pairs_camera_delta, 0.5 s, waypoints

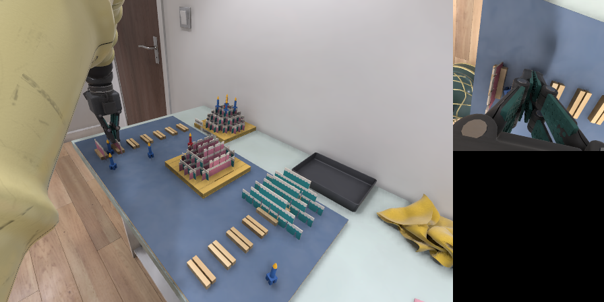R -382 -52 743, -6 85 53, 72 -33 61, 1. Camera 1229, 6 -85 -53

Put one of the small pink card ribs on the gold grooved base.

position x=+1 y=-19 z=-11 grip=-1
